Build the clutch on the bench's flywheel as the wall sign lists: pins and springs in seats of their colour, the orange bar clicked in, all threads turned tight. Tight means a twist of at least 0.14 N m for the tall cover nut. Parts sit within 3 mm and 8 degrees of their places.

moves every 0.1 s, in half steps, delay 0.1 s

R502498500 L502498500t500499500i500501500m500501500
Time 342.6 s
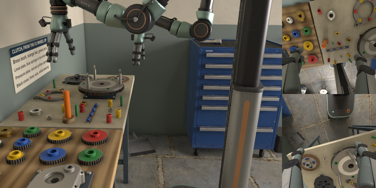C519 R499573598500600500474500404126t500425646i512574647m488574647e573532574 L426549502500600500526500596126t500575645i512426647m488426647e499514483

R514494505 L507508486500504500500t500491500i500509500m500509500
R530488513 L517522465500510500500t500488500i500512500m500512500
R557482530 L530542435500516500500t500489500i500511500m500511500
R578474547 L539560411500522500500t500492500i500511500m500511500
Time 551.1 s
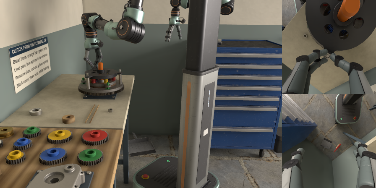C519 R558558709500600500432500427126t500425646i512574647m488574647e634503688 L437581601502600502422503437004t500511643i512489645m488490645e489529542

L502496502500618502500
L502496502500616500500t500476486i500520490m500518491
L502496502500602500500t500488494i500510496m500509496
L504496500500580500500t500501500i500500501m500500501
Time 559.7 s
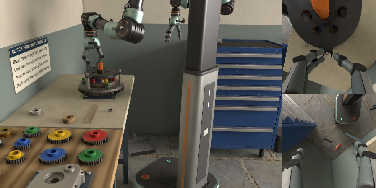C519 R558558709500600500432500427126t500425646i512574647m488574647e634503688 L437580601502600501410503456022t500520645i512480647m488481647e489530543

L504498496500382500500
L504498496500384500500
L504498496500384500500
L506500498500384500500
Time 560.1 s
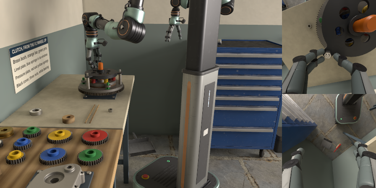C519 R558558709500600500432500427126t500425646i512574647m488574647e634503688 L438580601501600502473502404022t500520645i512480647m488481647e490529541

L506500500500382500500
L504498500500380500500
L504498500500376500500
L504498500500376500500
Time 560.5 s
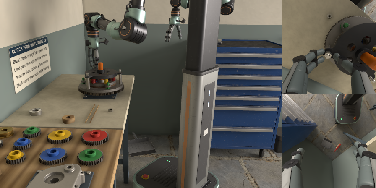C519 R558558709500600500432500427126t500425646i512574647m488574647e634503688 L438580601499600502555502416022t500520645i512480647m488481647e492530541

L502498500500378502500
L502498502500378502500
L502498502500378500500
L500498502502376500500
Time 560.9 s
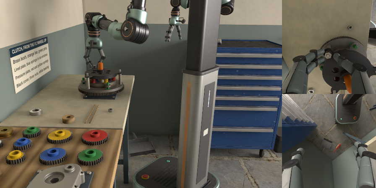C519 R558558709500600500432500427126t500425646i512574647m488574647e634503688 L439580602497600500599503489022t500520645i512480647m488481647e494531543

L498500502500378500500
L500500500500378500500
L500500500500378500500
L498500500500380500500
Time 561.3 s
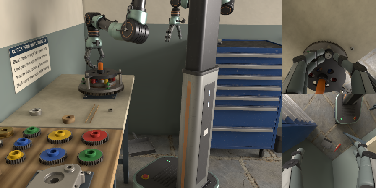C519 R558558709500600500432500427126t500425646i512574647m488574647e634503688 L438580602498600498572503569022t500520645i512480647m488481647e493531546

L498500500500390500500t500496501i500506500m500505500
L498500498500414502500
L500500498500442500500t500495500i500506500m500505500
L502500498500472500500t500497499i500503499m500502499
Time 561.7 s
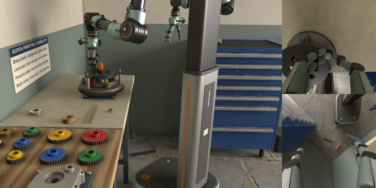C519 R558558709500600500432500427126t500425646i512574647m488574647e634503688 L438580603500600497510503599015t500517646i512485647m488484647e492531547

L500498498500500500500t500487494i500510496m500510496
L502498498500528500500t500477488i500518492m500519492
L502498498500554500500t500478488i500517492m500518492
L504498498500584500500t500481491i500514494m500515494
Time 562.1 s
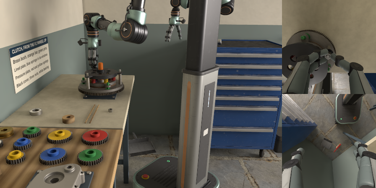C519 R558558709500600500432500427126t500425646i512574647m488574647e634503688 L438581603500600497516503599005t500512644i512490645m488489646e492531547

L504496496500608500500t500482491i500513494
L504496496502616500500t500483492
L502498494502616500500t500481490i500514493m500515493
L502498494500618500500t500479489i500516493m500516493
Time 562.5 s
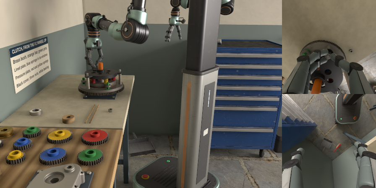C519 R558558709500600500432500427126t500425646i512574647m488574647e634503688 L439581602498600498579503561005t500512644i512490645m488489646e494531546

L502498494500616500500t500477487i500517492m500517492
L500498494500616500500t500478488
L500496494500618500500i500516493m500516493
L500496494500616500500t500479489
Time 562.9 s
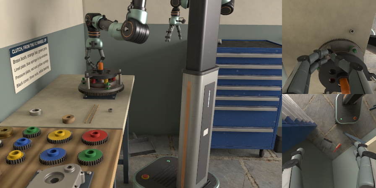C519 R558558709500600500432500427126t500425646i512574647m488574647e634503688 L439581602497600500598503482004t500512644i512490645m488489645e494531544

L498496494500616500500t500471482i500522488m500522488
L498496494500618500500t500464473i500530482m500530482
L496498496500618500500t500464473
L496496496500616500500t500464473
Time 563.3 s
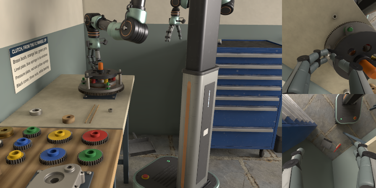C519 R558558709500600500432500427126t500425646i512574647m488574647e634503688 L438581601498600502552503415003t500511644i512490645m488490645e493530541

L496496498500616500500i500531481m500530482
L496496498500618500500t500464473
L496496500500616500500
L496496500500618500500
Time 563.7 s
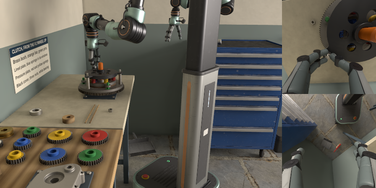C519 R558558709500600500432500427126t500425646i512574647m488574647e634503688 L438581601501600503473503404003t500510643i512490645m488490645e490529540

L498496500500620500500
L498496502498616502500
L498496502498608502500
L500496500500586502500
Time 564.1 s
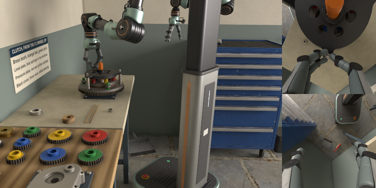C519 R558558709500600500432500427126t500425646i512574647m488574647e634503688 L437581601503600501410503456003t500510643i512490645m488490645e489530542

L500496500500556500500
L500496498500528500500
L502496498500508502500
hold
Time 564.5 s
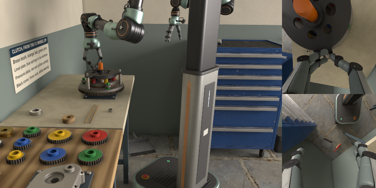C519 R558558709500600500432500427126t500425646i512574647m488574647e634503688 L437581602504600500401504489003t500510643i512490646m488490645e489530544

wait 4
L502494498
hold
hold
L502494498500520502500
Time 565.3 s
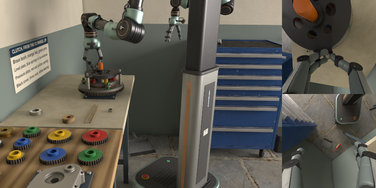C519 R558558709500600500432500427126t500425646i512574647m488574647e634503688 L437581602503600500401503489003t500510643i512490645m488490645e489530543

L502494498500540502500
L502494500500548500500
L502494498500546500500
L502494498500530502500
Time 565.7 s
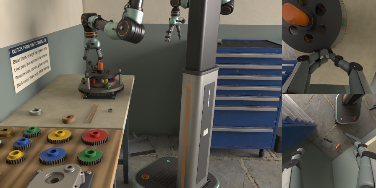C519 R558558709500600500432500427126t500425646i512574647m488574647e635503688 L437581602504600500401504514003t500510643i512489646m488490645e489530544

hold
Lt500465474i500533480m500529483
hold
Lt500472482i500526486m500523488
Lt500490495i500509496m500508496
Lt500501500i500499500m500499500
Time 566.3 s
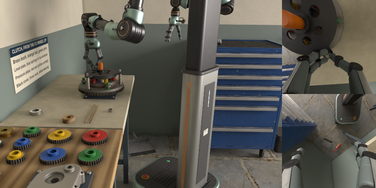C519 R558558709500600500432500427126t500425646i512574647m488574647e635503688 L437581602503600500403503522004t500510643i512489646m488490646e490530544

Lt500502500i500498500m500498500
Lt500503500i500498500m500497500
Li500498500
Li500499499m500498499
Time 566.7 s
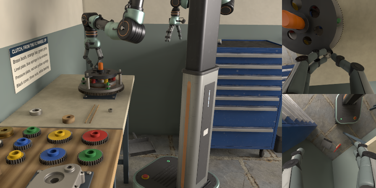C519 R558558709500600500432500427126t500425646i512574647m488574647e635503688 L437580602502600500403502523010t500514644i512486647m488488646e490530544

Lm500498499
L500496498
L500480498
L500460498t500503500i500495500m500495500
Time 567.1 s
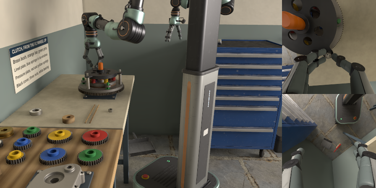C519 R558558709500600500432500427126t500425646i512574647m488574647e634503688 L437580602502600499403503523013t500515644i512485646m488485645e490530544

L496444496500494502500t500505501i500495501m500495501
L492438492500490504500t500506501
L492442492500488504500t500504501i500498501m500498501
L492454494502490502500t500503501
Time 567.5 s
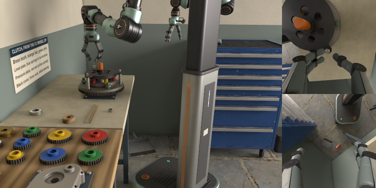C519 R558558709500600500432500427126t500425646i512574647m488574647e634503688 L436570602501600500402501519021t500519644i512481646m488481646e485529542

L496476496i500499500
L500490498500498500500m500499500
L502498498
hold
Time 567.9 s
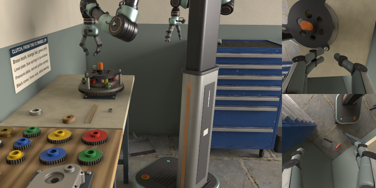C519 R558558709500600500432500427126t500425646i512574647m488574647e634503688 L435564601500600500401500515025t500522645i512480647m488480646e482527540

hold
hold
hold
L500502498
hold
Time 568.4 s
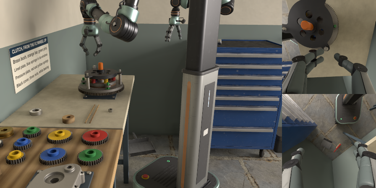C519 R558558709500600500432500427126t500425646i512574647m488574647e634503688 L435564601500600500401500515025t500522645i512479647m488479646e482527540

hold
L502498498
hold
B497501498
B489506490
B477512480
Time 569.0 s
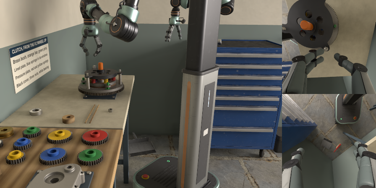C519 R558558709500600500432500427126t500425646i512574647m488574647e635503688 L435565601500600500401500515025t500522645i512479647m488479646e482527540

B466519470
B457524462
B449530455
B444532450
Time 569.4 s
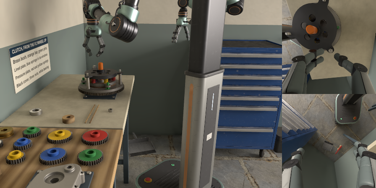C519 R571559695500600500426500432126t500425646i512574647m488574647e647502668 L440565597500600500403500523025t500522645i512479647m488479646e482527532

B442533448
B445532450
B450529455
B456526460
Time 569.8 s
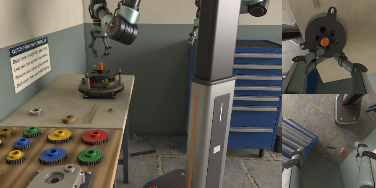C519 R593558664500600500417500444126t500425646i512574647m488574647e663503628 L449564587500600500407500537025t500522645i512479647m488479646e481527518

B464520467
B475514477
B487507488
hold
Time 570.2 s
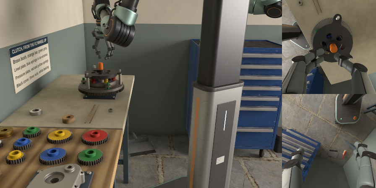C519 R605558643500600501412500452126t500425646i512574647m488574647e671503600 L454564579500600500411500546025t500522645i512479647m488479646e479527508

hold
hold
hold
hold
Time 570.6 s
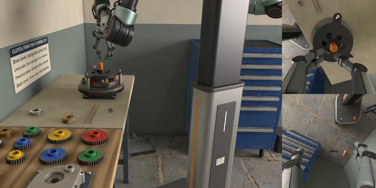C519 R605559643500600500412500453126t500425646i512574647m488574647e671503598 L454565581500600500411500546025t500522645i512479647m488479646e479527508

hold
hold
hold
hold
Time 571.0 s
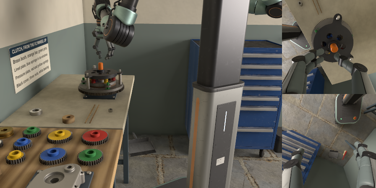C519 R605558642500600500412500453126t500425646i512574647m488574647e671503598 L454565580500600500411500546025t500522645i512479647m488479646e479527508

L500504508500486500500
L501508514500468500500
L499512522500446500500
L497516530500428500500
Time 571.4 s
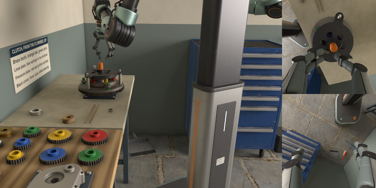C519 R605558643500600500412500453126t500425646i512574647m488574647e671503598 L454566582500600500407500537025t500522645i512479647m488479646e480528510

L497520536500422500500
L497520538500420500500
L499520538500420502500
L501522538500418502500
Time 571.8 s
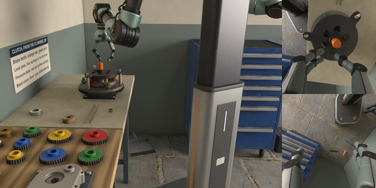C519 R605558643500600500412500453126t500425646i512574647m488574647e671503598 L453570589500600499401500484025t500522645i512479647m488479646e485531519

L507520538502418500500
L511516538502420500500
L515516539502418500500
L517516539500418500500
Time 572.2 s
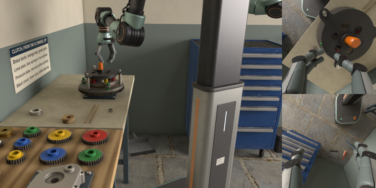C519 R605558643500600500412500453126t500425646i512574647m488574647e671503598 L455574598500600500427500431025t500522645i512479647m488479646e490532528

L521520539500418500500
L525524539500418502500
L525536535500418500500
L523546533502418500500
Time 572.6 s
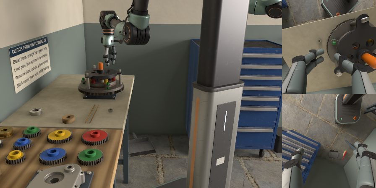C519 R605558643500600500412500453126t500425646i512574647m488574647e671503598 L459579606500600499478499403025t500522645i512479647m488479646e496532537

R500498496 L519562527502420500500
L515576523500418502500
L511580522500420500500
L509576518502424500500
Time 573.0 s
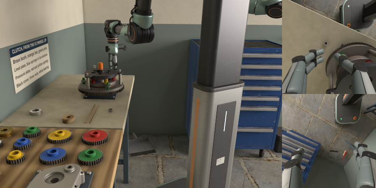C519 R606558643500600500412500453126t500425646i512574647m488574647e671503598 L463592613500600499536499407025t500522645i512479647m488479646e500531543

L509558514502438500500
L506534508502456502500
L502512502502478502500
L500502498
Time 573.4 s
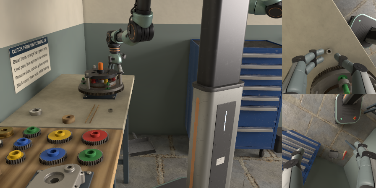C519 R605558643500600500412500453126t500425646i512574647m488574647e671503598 L465604617500600500573500431025t500522645i512479647m488479646e500530547

hold
hold
hold
hold
L502510496500512498500
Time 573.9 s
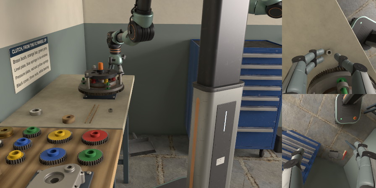C519 R606558643500600500412500453126t500425646i512574647m488574647e671503598 L465605617499600500575501434025t500522645i512479647m488479646e500530547

L502520494500520498500
L502526494500516500500
L500522498
L500516500500502500500
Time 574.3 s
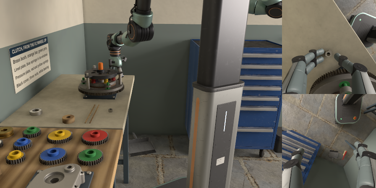C519 R605558643500600500412500453126t500425646i512574647m488574647e671503598 L465609616500600500568500427025t500522645i512479647m488479646e499530547

L500508498t500496500i500504500m500503500
L500504498t500495500i500505500m500504500
Lt500495500i500505500m500504500
Lt500495500i500505500m500504500
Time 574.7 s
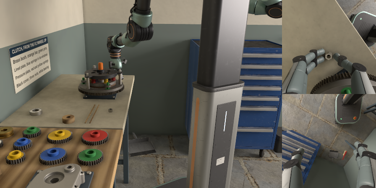C519 R605558643500600500412500453126t500425646i512574647m488574647e671503598 L465611617500600500568500426020t500519645i512482647m488481646e499530548

Lt500495500i500505500m500504500
Lm500504500
Lt500493497i500505498m500505498
Lt500480490i500515493m500515494
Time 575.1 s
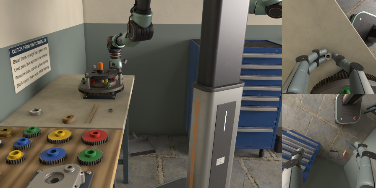C519 R606558642500600500412500453126t500425646i512574647m488574647e671503598 L465611616500600500568500426011t500515646i512487647m488485646e499530548

L498500498t500471482i500523488m500522489
L500492496t500475486i500520491m500520491
L500478496500498500500t500478488i500519491
L502452492502492500500
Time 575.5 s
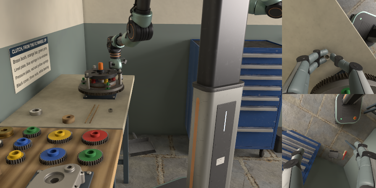C519 R605558643500600500412500453126t500425646i512574647m488574647e671503598 L465611616500600500568500426004t500510643i512489645m488487645e499530548

L503424484502484500500t500480489m500519491
L507404470502474502500i500518492m500519492
L508394458502464502500t500480490i500517492m500518492
L510402442500458502500
